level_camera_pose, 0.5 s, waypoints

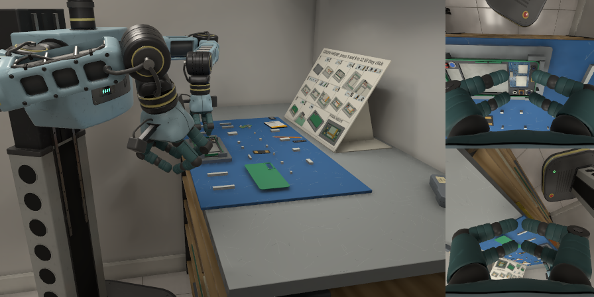R -80 262 637, 15 94 31, -91 0 42, 4, tips 19 -10 109, 19 10 109, -19 9 109, -19 -10 109. L -69 360 1127, 0 100 0, -20 0 98, 27, tips 19 22 109, 19 -21 109, -19 -21 109, -19 21 109. Base. Camera 401, 0 33 94, 100 1 0
R480565409515594531409500542004t500500500i500500500m500500500r500500500 L483590532500600500480500598027t500500500i500500500m500500500r500500500 B500500500

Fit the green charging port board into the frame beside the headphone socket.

Ri500501500 L484589534501600500472500596039t500506504i500493504m500493504r500507504
